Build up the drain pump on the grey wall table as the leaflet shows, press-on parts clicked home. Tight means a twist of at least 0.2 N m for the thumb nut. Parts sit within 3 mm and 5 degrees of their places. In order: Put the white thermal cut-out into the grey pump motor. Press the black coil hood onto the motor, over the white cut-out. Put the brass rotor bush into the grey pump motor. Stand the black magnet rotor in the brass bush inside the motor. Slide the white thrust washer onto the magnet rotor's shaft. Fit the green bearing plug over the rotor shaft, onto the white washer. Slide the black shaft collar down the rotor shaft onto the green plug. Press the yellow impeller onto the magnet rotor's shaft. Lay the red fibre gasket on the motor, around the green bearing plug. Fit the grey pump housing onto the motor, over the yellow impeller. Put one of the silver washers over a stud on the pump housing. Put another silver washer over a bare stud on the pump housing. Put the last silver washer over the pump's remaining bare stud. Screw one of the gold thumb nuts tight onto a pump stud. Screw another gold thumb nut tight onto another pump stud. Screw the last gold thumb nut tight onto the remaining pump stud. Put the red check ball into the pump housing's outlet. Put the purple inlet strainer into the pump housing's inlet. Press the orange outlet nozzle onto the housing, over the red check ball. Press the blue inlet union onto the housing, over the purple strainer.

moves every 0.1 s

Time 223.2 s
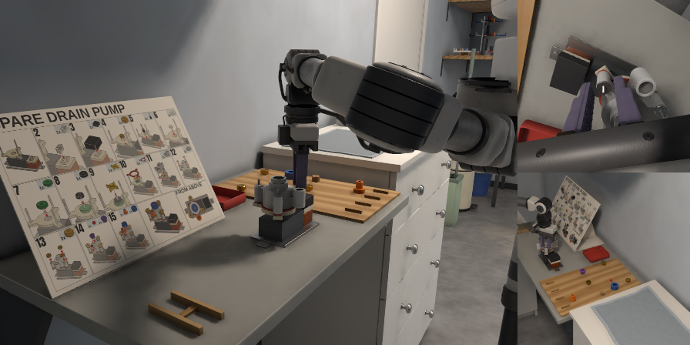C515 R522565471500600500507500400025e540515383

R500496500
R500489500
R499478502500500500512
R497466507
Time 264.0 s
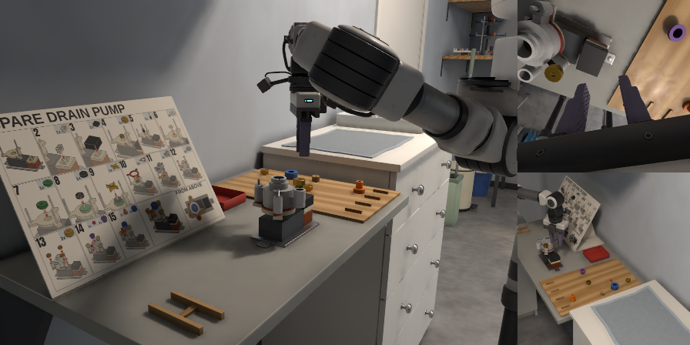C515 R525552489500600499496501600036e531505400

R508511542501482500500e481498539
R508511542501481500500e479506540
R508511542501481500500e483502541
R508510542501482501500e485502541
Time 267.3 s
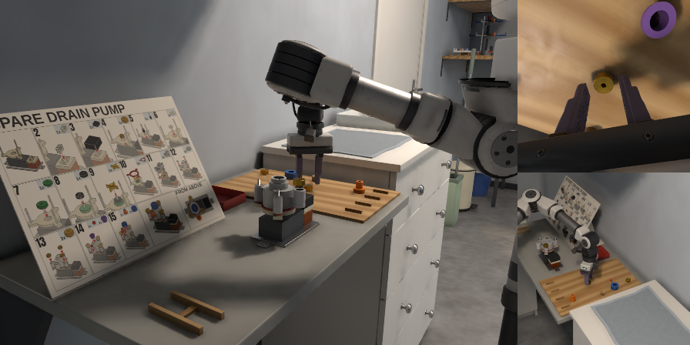C515 R534584540500600500401500487036e518508452

R501509500500497500478
R500507500
hold
hold
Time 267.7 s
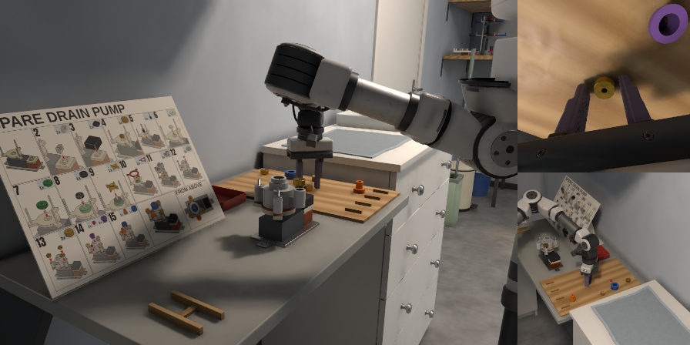C515 R534586540500600500401500484036e517509453

hold
hold
R500499500
R500492500
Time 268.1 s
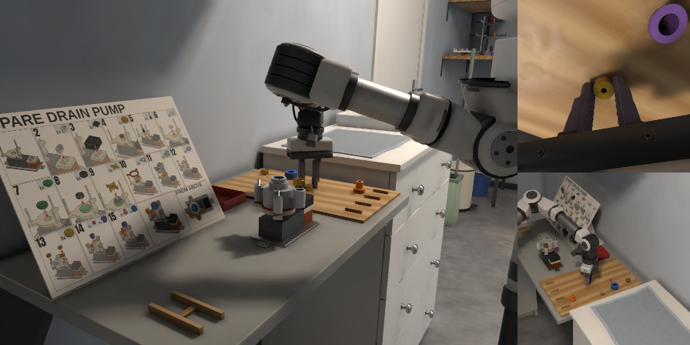C515 R534586540500600500401500484023e517509453

R499484498500498500500e499501495
R496473492500492501500e498502487
R493467485500484500500e500496480
R489468480500477500500e500498475
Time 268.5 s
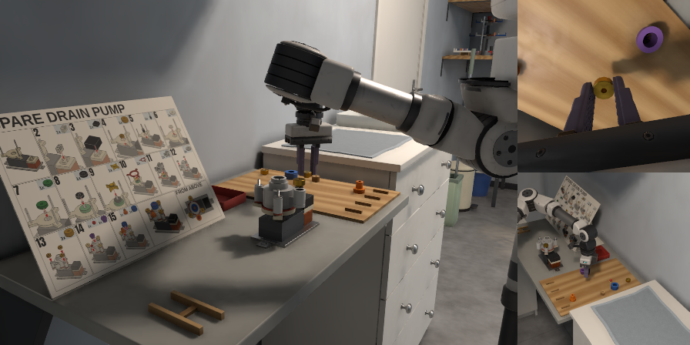C515 R533576537500600500404500473023e517508448

R488474476500472500500e501497473
R487480474500470500500e501500472
R486482473500470500500e501503471
R486484471500470500500e503501470
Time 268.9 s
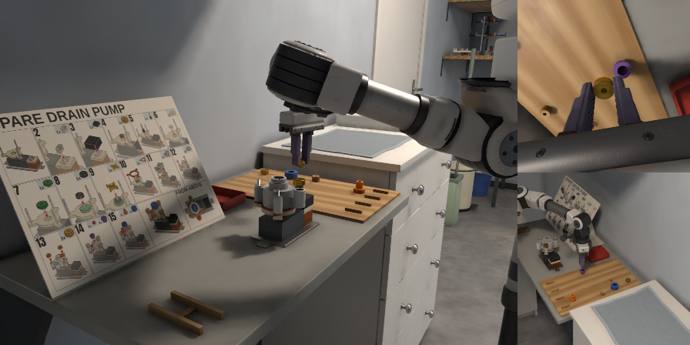C515 R527566524500600501427500432023e517508436

R485486470499470500500e507492470
R485487470499470500500e509490470
R485488471500470500500e506502471
R485489470500470500500e506505470
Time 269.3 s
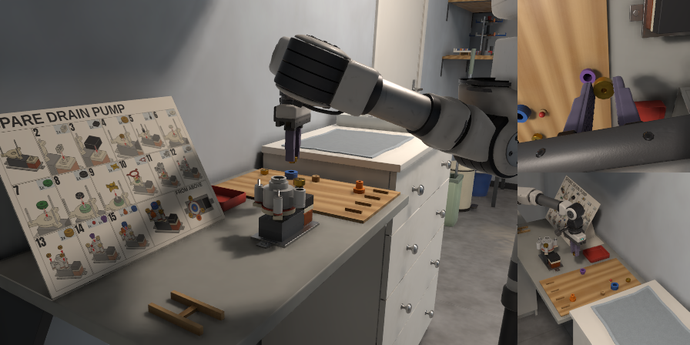C515 R520560512500600500463500407023e520506423

R485489469500471500500
R485488469500471500500
R485488470500470500500
R485488470500470500500e512498475
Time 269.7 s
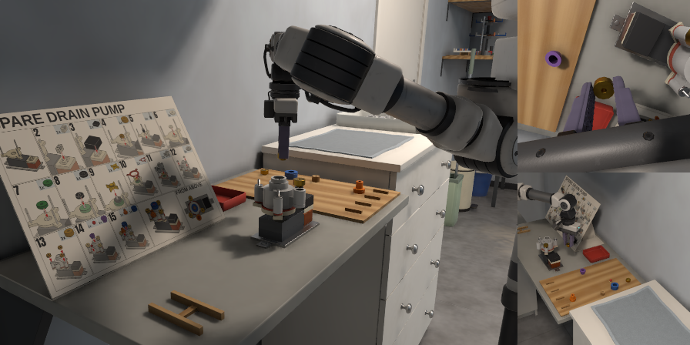C515 R514556499499600500506500400023e526504410

R485489470500470500500e509506476
R485489470500470500500e511503477
R485489469499470500500
R484490469499470500500
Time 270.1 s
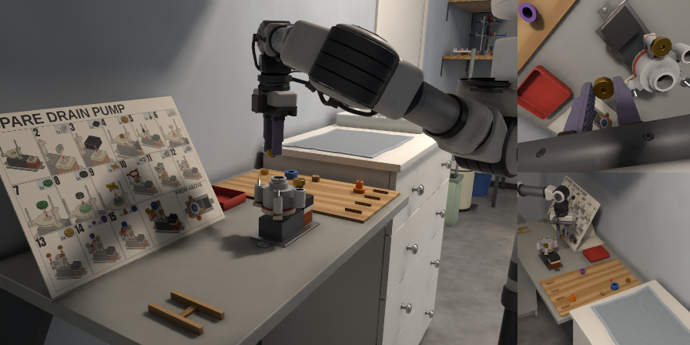C515 R508551486499600500548500412023e531504400

R484494469500471500500
R484504468500475500500
R485513470500480500500
R491518481500488500500
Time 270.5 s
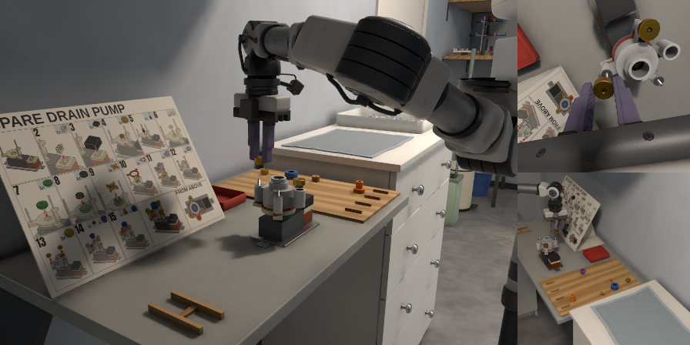C515 R501553473500600500574500433023e538502392

R497518492
R499511499
R500504500500500500500
hold
hold
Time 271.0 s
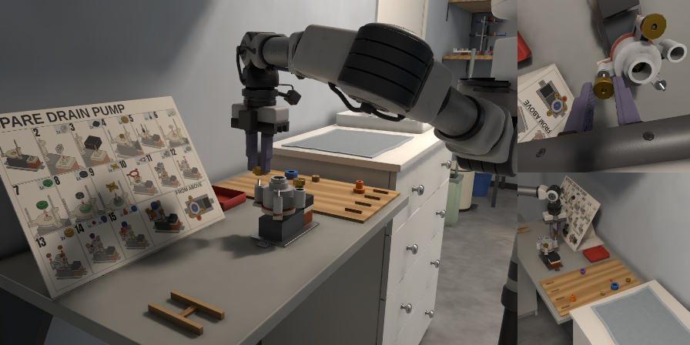C515 R501557472500600500575500434023e538504390

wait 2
R500502501
R500504501
R500505500
R500504500
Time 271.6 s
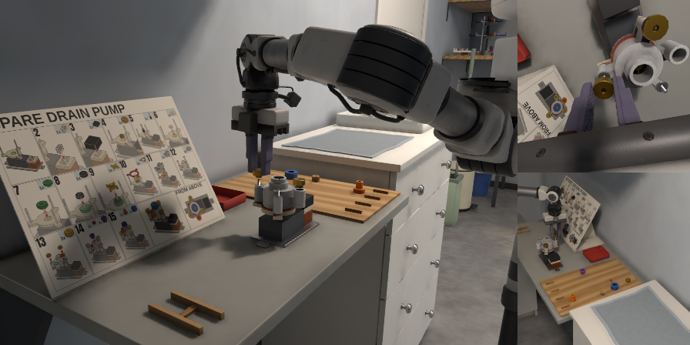C515 R501559473500600500575500434023e538505390

R500503500
R500503500500496500500
R500503500500477500500e500500500
R500502500500456500500e498504500
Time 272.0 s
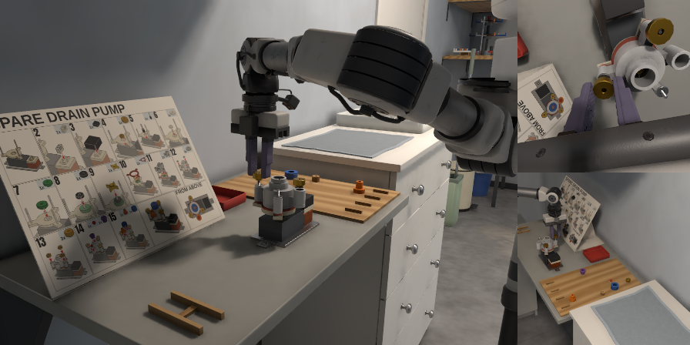C515 R501560473500600500579500439023e538505390

R500502500500446500500
R499502500500448500500
R500501500500466500500e504490501
R500499500
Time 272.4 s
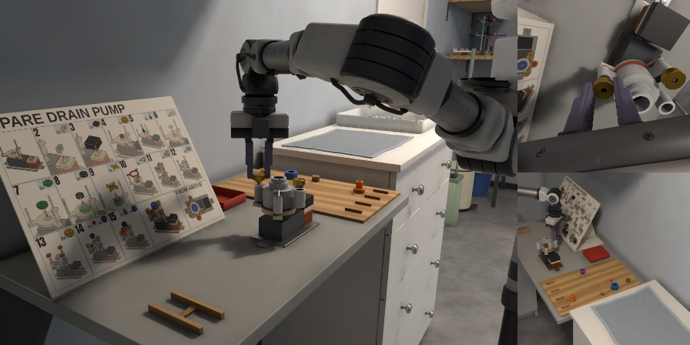C515 R501561473500600499600500509023e539502391

hold
R500500500500500500500
hold
hold
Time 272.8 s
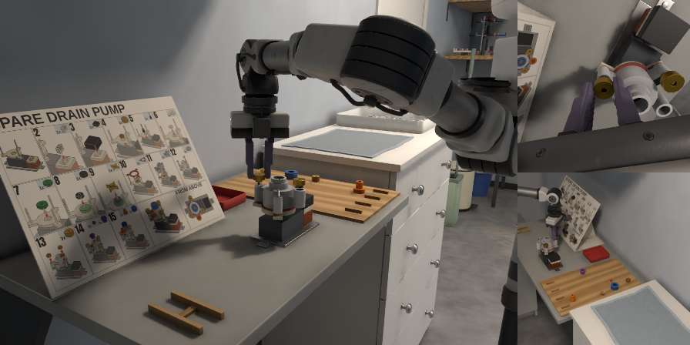C515 R501561473500600500599500510023e539502390

R500502500
R500504500
R500504500
R500503500500504500500
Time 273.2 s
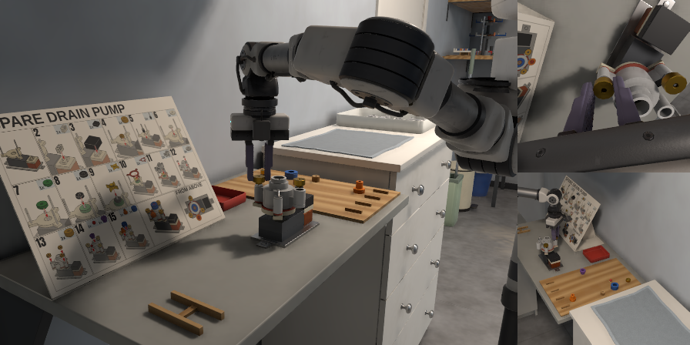C515 R501562473500600500599500510023e539503390

R500502500500525500500
R500502500500547500500
R500502500500559500500
R500501500500562500500e491525499
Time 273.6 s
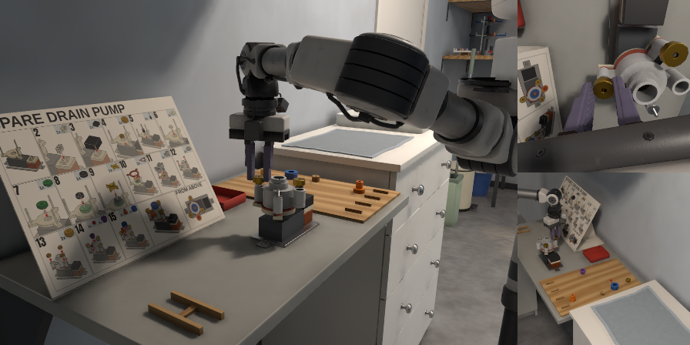C515 R501562473500600500590500457023e537508390

R499501501500563500500
R499501501500563500500
R499501501500563500500
R499501501500563500500
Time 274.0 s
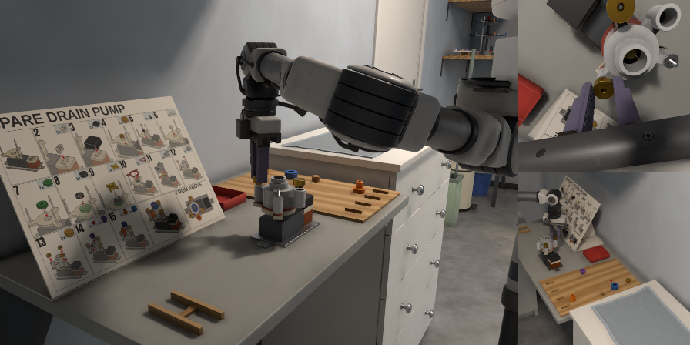C515 R501562472500600500533500406023e534517389

R499501501499563500500e498502502
R499501501499563500500
R499501502500563500500e499501501
R500501502500563500500e500498501
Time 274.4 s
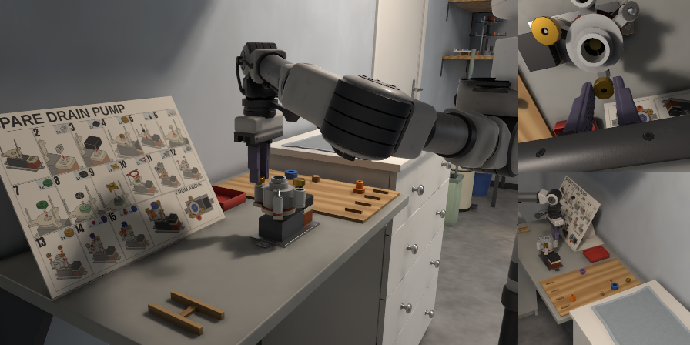C515 R501562472500600499438500422023e533519389

R500501502500563500500
R500501502500563500500e500498501
R500501502500563500500e500498501
R500501502500563500500
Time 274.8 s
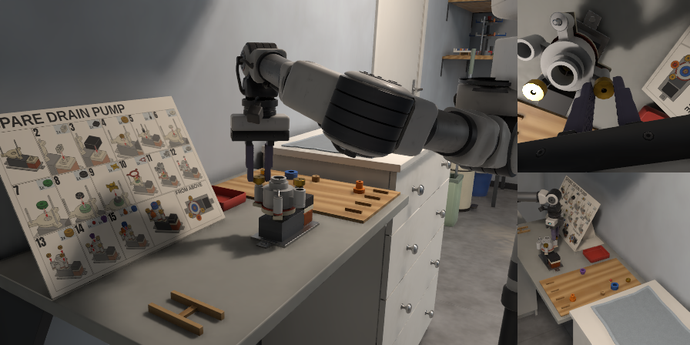C515 R501562472500600499400500500023e534518389

R500501502500563500500e500500500
R501501502500563500500
R501501502500563500500e500500500
R501501502499563499500e500497501
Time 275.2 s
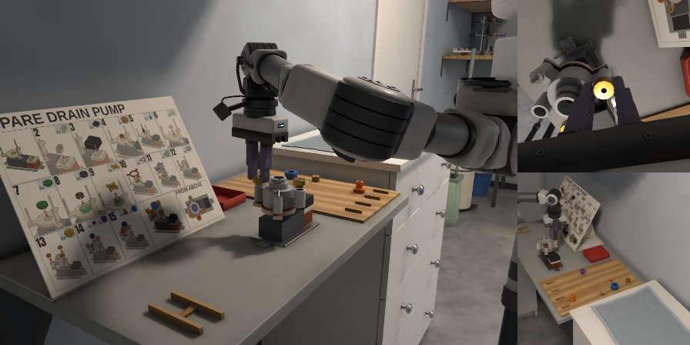C515 R501562472499600500438500578023e533519389

R501501501499563499500
R501501501500563499500e499502501
R501501501500563499500e500498501
R501501501499563500500
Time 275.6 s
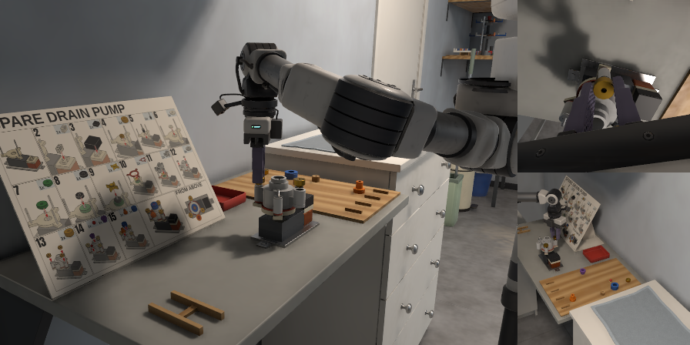C515 R501562472500600500522500597023e533518389

R501501501499562500500
R500501501499558500510
R500501500500538500505
R500501500500515500500
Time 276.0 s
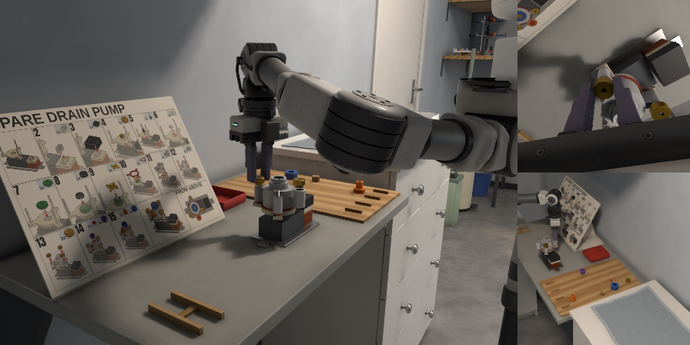C515 R501562472500600500581500558023e532524390

hold
hold
hold
R500499500500496500500
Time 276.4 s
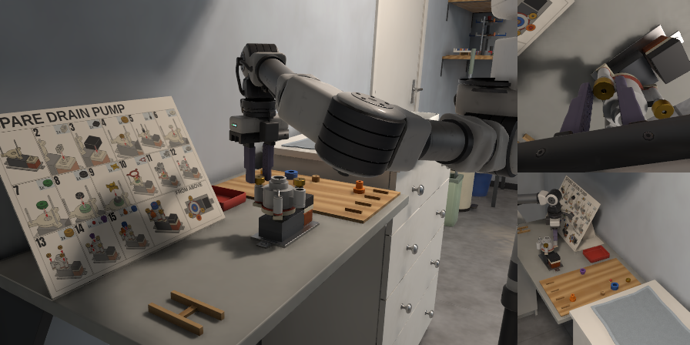C515 R501563472500600500585500553028e532524390

R500495500500475500500
R500492500500452500500
R500494500500441500500
R500498500501439500500
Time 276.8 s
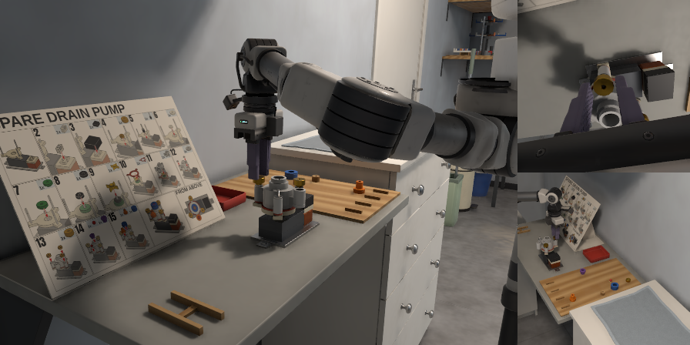C515 R501560473500600499543501590028e533518390

R500500500501438500500e508478499
R501500500500438500500
R501499500500438500500
R500499500501438500500
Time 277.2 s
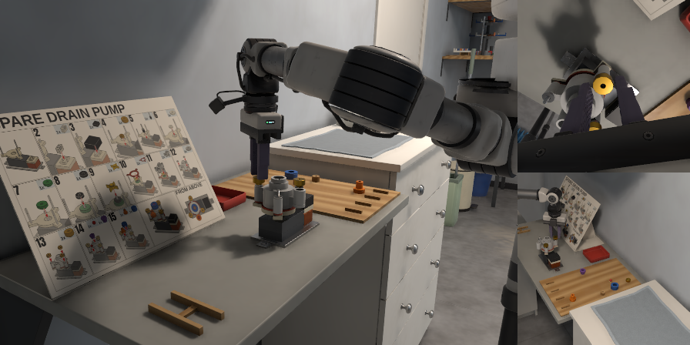C515 R501560473500600499457501590028e536509390

R500500500501438500500e505487501
R500500500501438500500e502495500
R500500500500438500500e500499500
R500500500500438500500e499501500
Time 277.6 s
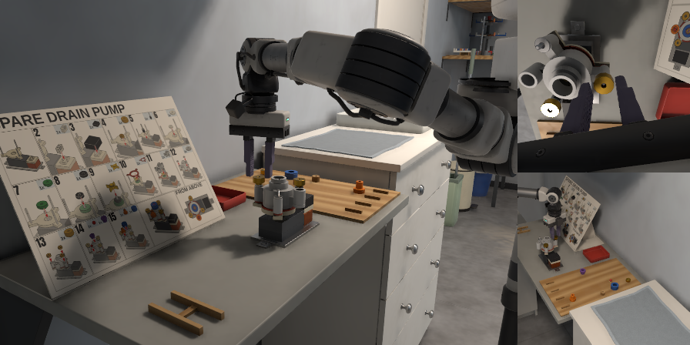C515 R501560473500600500402500522028e538506390

R500500501500438501500e499501501
R500500501500438501500e500501499
R500499500500438500500e500500500
R500499500501438500500e500500500
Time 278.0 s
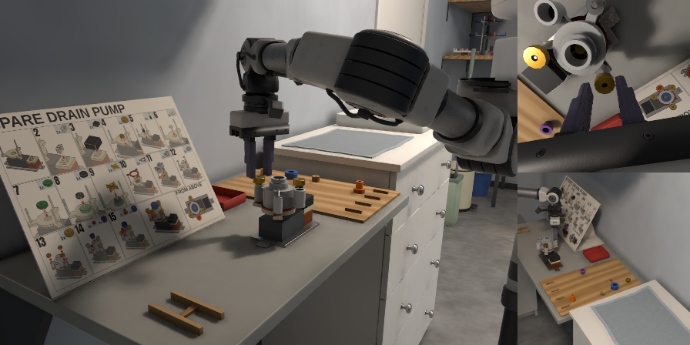C515 R501560473500600499422500437028e537506390

R500500500500438500500e500501499
R500500500500438500500e500500500
R499500500500438500500e500500500
R500500500500438501500e500501499
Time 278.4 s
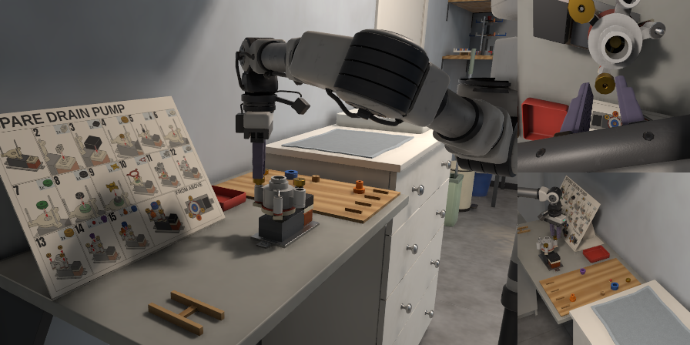C515 R501560473501600500500500400028e537506390

R500500500500438501500e502496500
R500500500500438500500e501499499
R500499500500438500500e501497500
R500500500500438500500e499503499
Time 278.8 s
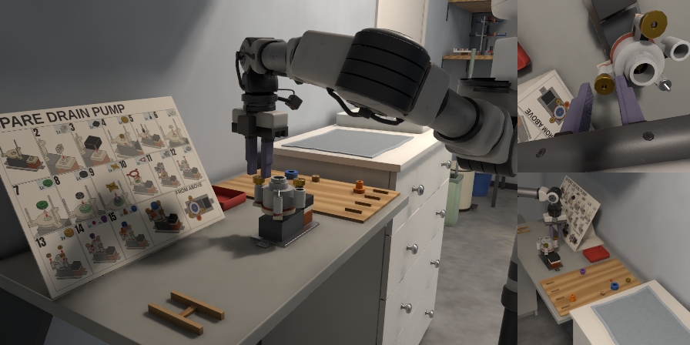C515 R501560473500600500578500438028e538505390

R500504500500438500500
R500508500501442500500e504491501
R500506500500463500500e504491501
R501502500500486500500e501497501
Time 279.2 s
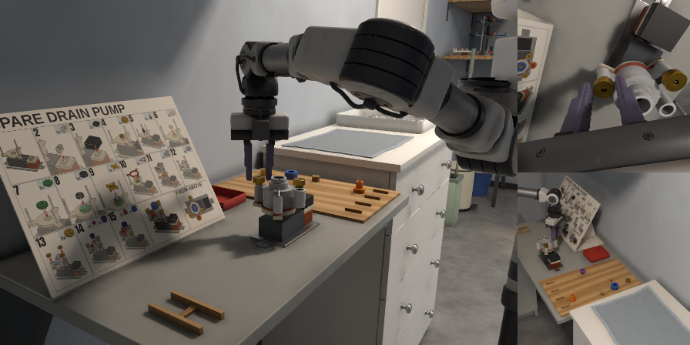C515 R501562473500600500600500509028e539503390

hold
R500500500500500500500
hold
R500500500500500500486
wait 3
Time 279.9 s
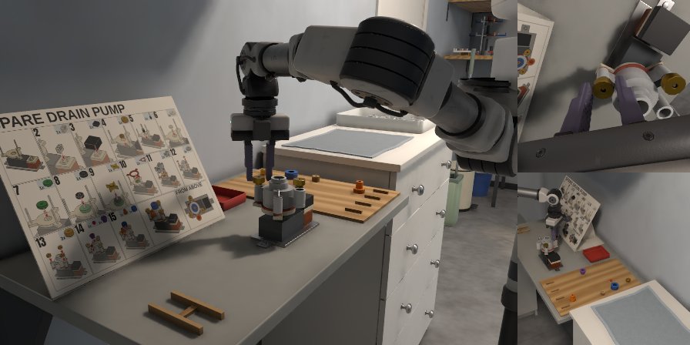C515 R501562473500600500599500511028e539503390

hold
hold
R500500500500504500500
R501500500500525500500
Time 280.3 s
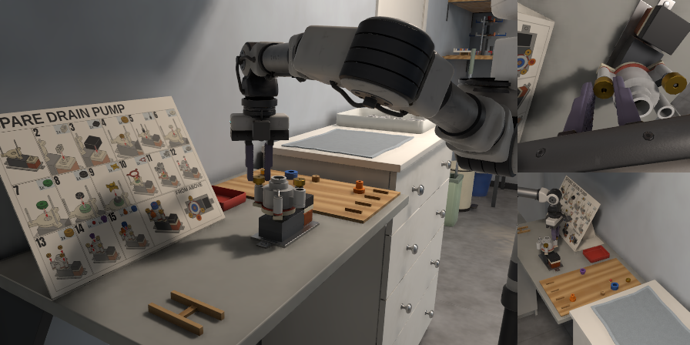C515 R501562473500600500600500509023e539503390

R501500500500548500500
R501500499500560500500
R501500499500562500500e492525497
R501500499500562500500
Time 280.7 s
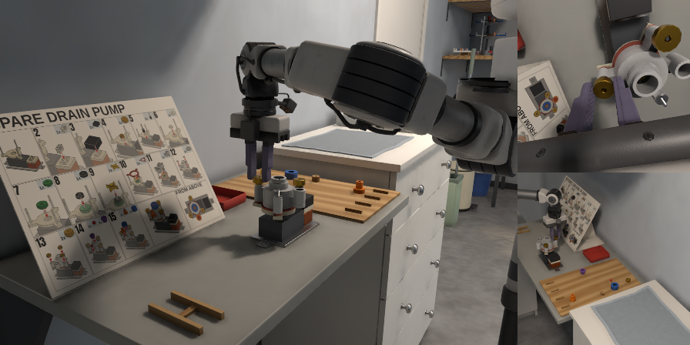C515 R501562473500600500577500437023e536511389

R500500499499562500500
R500500499499562500500
R500500499500562500500
R499500498500562499500e500501500
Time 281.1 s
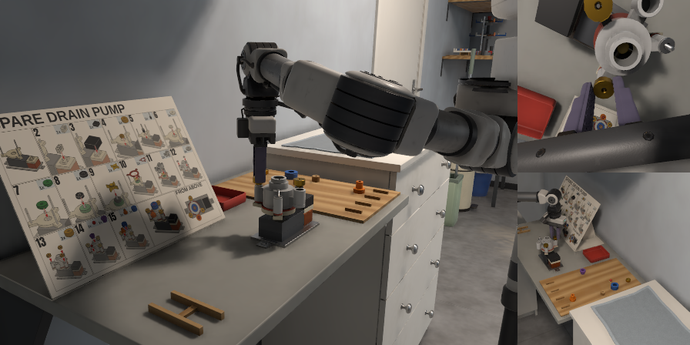C515 R501562472500600500499500400023e534518389

R499500498499562500500
R499500499499562500500e501496500
R499500499499562500500e500499500
R498500499499562500500
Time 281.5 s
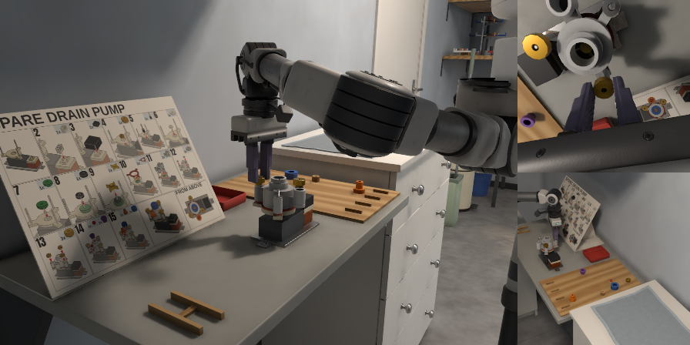C515 R501562472500600500421500439023e534518389

R498500499499562500500e500499500
R498500499500562500500
R498500500500561500500e501495501
R498500500500562500500e501495501
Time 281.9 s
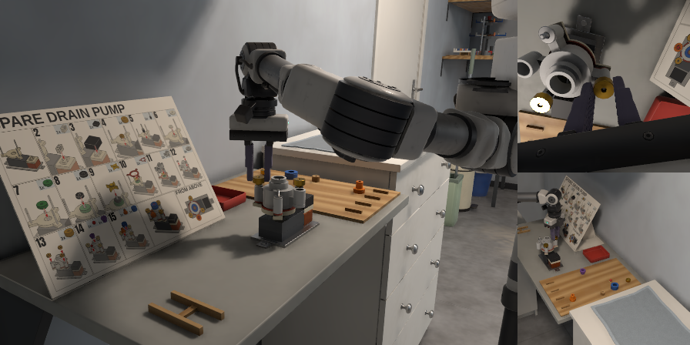C515 R501562472500600500403500523023e534518389

R498500500499562501500
R498500501499562501500e499500501
R498500501500562500500e500497501
R499500501500562500500
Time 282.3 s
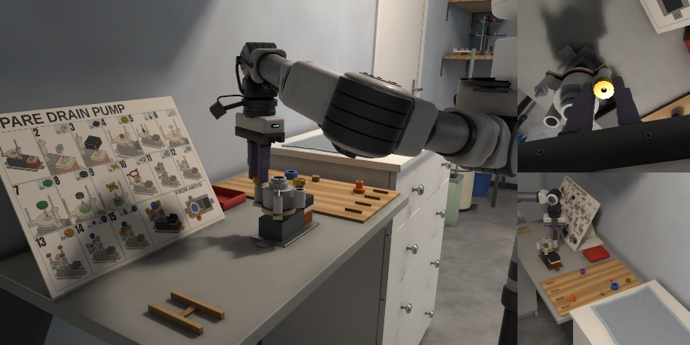C515 R501562472500600500457500590023e534518389

R499500501500562500500e500498501
R499500501500562500500
R500500501500562500500
R500499501499562500500
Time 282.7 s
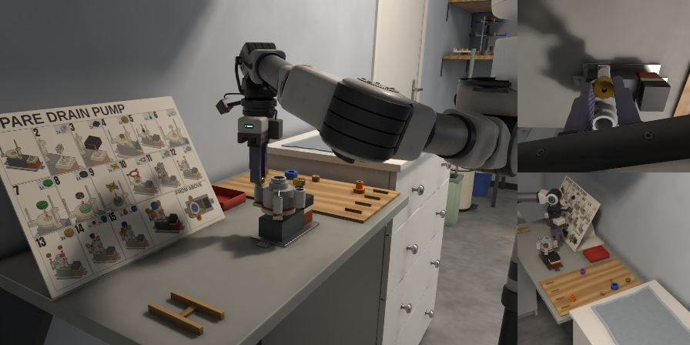C515 R501562472500600500544500590023e533520389

R500499501499558500510
R500499501500537501505
hold
R500499500500502500500
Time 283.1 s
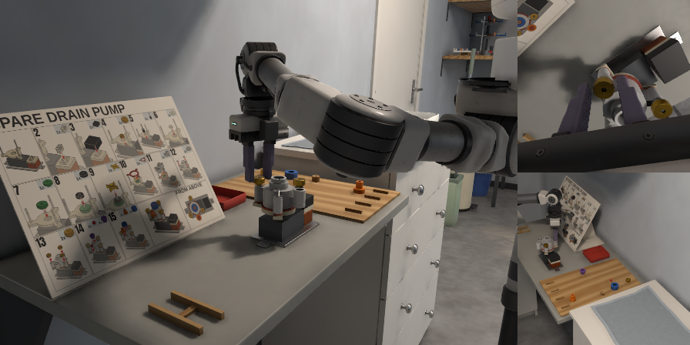C515 R501562473500600500585500553031e531525390

R500500500
R500501500500500500500
R500500500500496500500
R500496500500475500500
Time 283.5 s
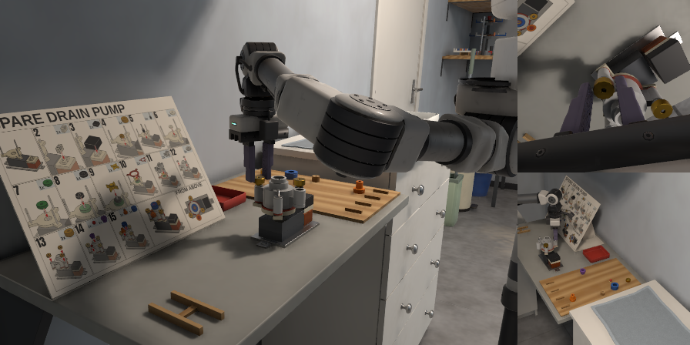C515 R501562473500600500585500553028e531524390

R499492500500453500500e506476499
R499494499500441500500e513459498
R500497499500438500500e513462498
R500500499501438500500e508480499
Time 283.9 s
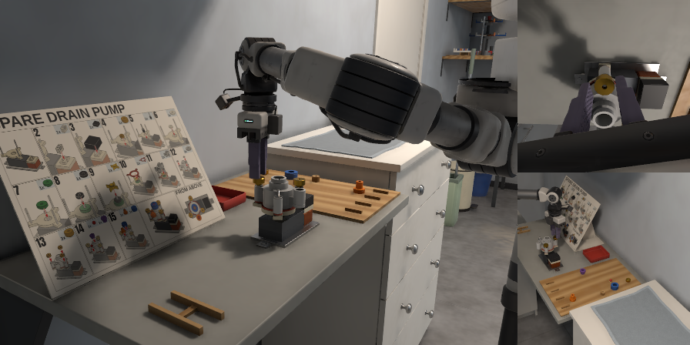C515 R501560472500600499522501598028e535511390

R500500500501438500500
R500501499500438500500
R500500499500438501500e506486501
R500500499500438501500e500501499
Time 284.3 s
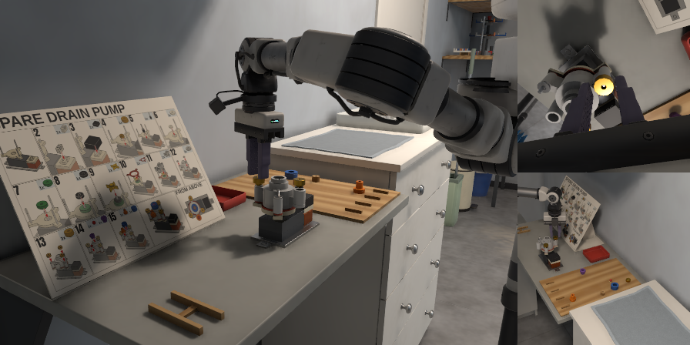C515 R501560472500600499438500578028e538505390

R500500500501438500500e499503499
R500500500501438500500e500500500
R501500500500438500500e501498500
R501500500500438500500e500500500
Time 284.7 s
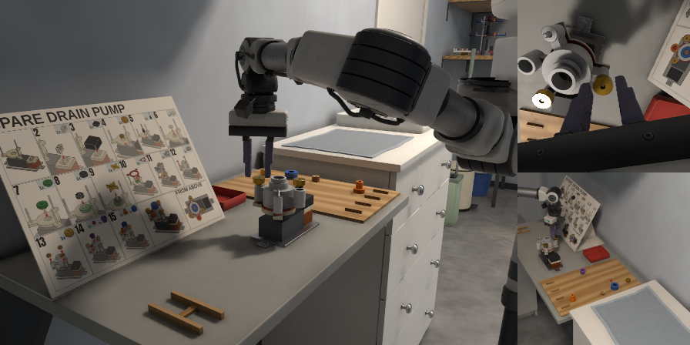C515 R501560472500600499401500511028e538506390

R500500500500438500500e500500500
R500500500500438501500e500501499
R501500500500438501500e500501500
R501500500500438500500e500500500
